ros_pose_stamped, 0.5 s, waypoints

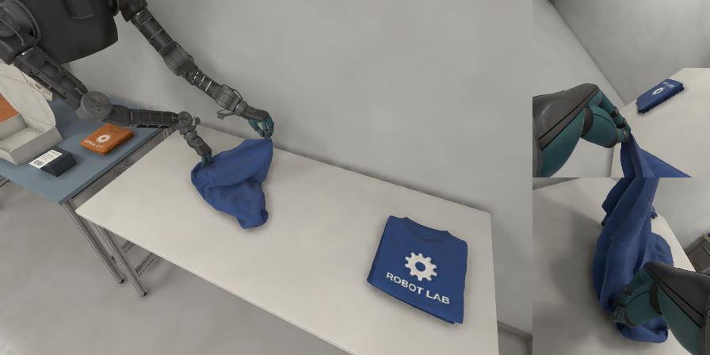R 459 95 831, 0 1 -100, 97 -24 0, 0, tips 17 39 125, 22 52 126, 8 51 126, -12 47 121. L 762 136 1048, 50 -1 -86, -86 -1 -50, 0, tips 16 -44 124, 22 -53 126, 4 -46 124, -13 -47 122. Base. Camera 1195 -740 1745, -32 65 -69, 90 44 0
right_pose: {position: {x: 0.4587, y: 0.0946, z: 0.8309}, orientation: {x: -0.787, y: -0.616, z: -0.004, w: 0.003}}
right_gripper: {position: 0.0000}
right_thumb: {thumb_x: 0.0173, thumb_y: 0.0393, thumb_z: 0.1254}
right_index: {index_x: 0.0219, index_y: 0.0517, index_z: 0.1261}
right_middle: {middle_x: 0.0084, middle_y: 0.0514, middle_z: 0.1261}
right_ring: {ring_x: -0.0125, ring_y: 0.0471, ring_z: 0.1212}
left_pose: {position: {x: 0.7619, y: 0.1355, z: 1.0484}, orientation: {x: -0.685, y: 0.680, z: -0.188, w: 0.181}}
left_gripper: {position: 0.0000}
left_thumb: {thumb_x: 0.0162, thumb_y: -0.0438, thumb_z: 0.1242}
left_index: {index_x: 0.0221, index_y: -0.0529, index_z: 0.1265}
left_middle: {middle_x: 0.0038, middle_y: -0.0462, middle_z: 0.1236}
left_ring: {ring_x: -0.0125, ring_y: -0.0473, ring_z: 0.1219}
base: {forward: 0.0000, left: 0.0000, turn_left: 0.000}

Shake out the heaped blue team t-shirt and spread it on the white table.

right_pose: {position: {x: 0.4666, y: 0.0744, z: 0.9039}, orientation: {x: -0.769, y: -0.640, z: -0.001, w: 0.004}}
right_thumb: {thumb_x: 0.0203, thumb_y: 0.0794, thumb_z: 0.1032}
right_index: {index_x: 0.0176, index_y: 0.0258, index_z: 0.1131}
right_middle: {middle_x: 0.0055, middle_y: 0.0388, middle_z: 0.1192}
right_ring: {ring_x: -0.0124, ring_y: 0.0474, ring_z: 0.1211}
left_pose: {position: {x: 0.7623, y: 0.1352, z: 1.0489}, orientation: {x: -0.684, y: 0.681, z: -0.189, w: 0.181}}
left_thumb: {thumb_x: 0.0201, thumb_y: -0.0803, thumb_z: 0.1029}
left_index: {index_x: 0.0182, index_y: -0.0263, index_z: 0.1135}
left_middle: {middle_x: 0.0050, middle_y: -0.0392, middle_z: 0.1193}
left_ring: {ring_x: -0.0125, ring_y: -0.0474, ring_z: 0.1219}
base: {forward: -0.0001, left: 0.0000, turn_left: 0.001}
